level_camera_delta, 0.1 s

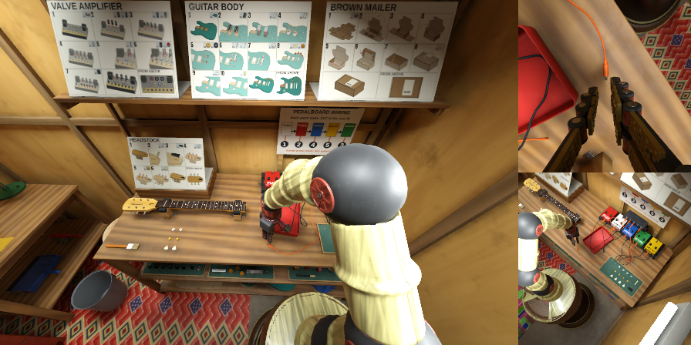R 50 798 379, 0 100 0, -61 0 -79, 17. Base. Camera 900, 0 71 71, 100 0 0

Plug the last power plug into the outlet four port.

R514534488500500500508 B500500500
